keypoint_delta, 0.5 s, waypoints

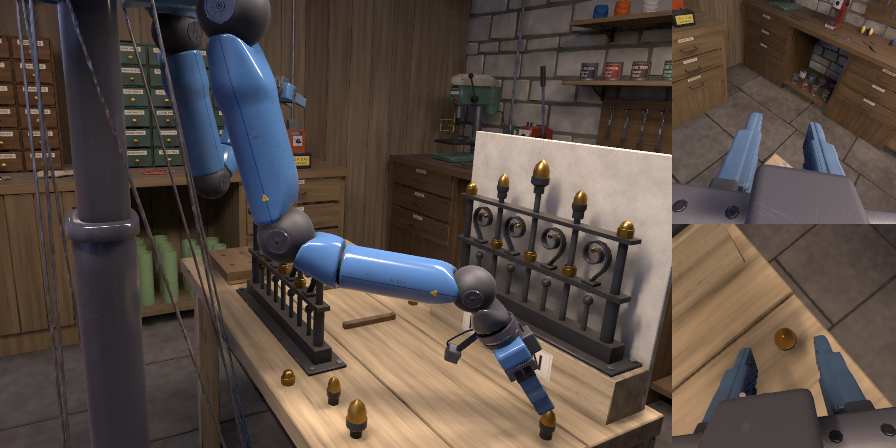R 356 490 779, 57 82 -3, -4 0 -100, 54. L -126 47 1687, 45 29 85, 88 0 -47, 40. Base. Camera 573, 1 25 97, 100 -3 0

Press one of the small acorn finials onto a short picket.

R524556500 L500500500 B500500500
